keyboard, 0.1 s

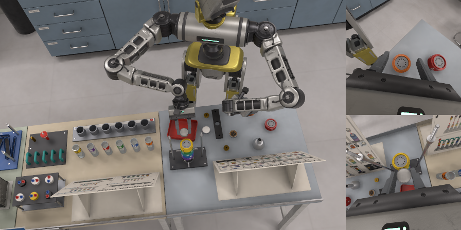R -66 1414 690, 4 82 -57, -100 0 -8, 39. L 262 1565 894, 58 70 40, 56 0 -83, 74. Base. Camera 1625, -7 88 48, 100 8 0

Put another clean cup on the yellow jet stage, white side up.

R> d1 r1 s5 x10 L> f2
